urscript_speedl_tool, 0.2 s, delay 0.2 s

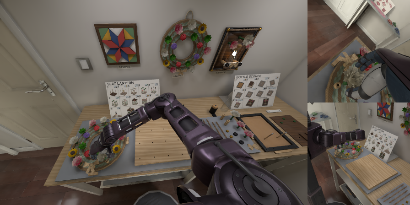R -273 578 198, 0 100 0, -98 0 -19, 47, tips 12 10 105, 20 70 106, 5 69 105, -8 35 49, -18 34 45. Base. Head -26 44. Camera 710, 0 70 72, 100 0 0

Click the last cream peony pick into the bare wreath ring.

speedl(in_tool([0.011, 0.000, 0.077, 0.00, 0.00, 0.00]), a=5)
rq_move(154)
set_thumb([0.000, 0.000, 0.000])
set_index([0.000, 0.000, 0.000])
set_middle([0.000, 0.000, 0.000])
set_ring([0.000, 0.000, 0.000])
set_little([0.000, 0.000, 0.000])
set_base([0.000, 0.000, 0.00])
set_head([0.00, 0.00])
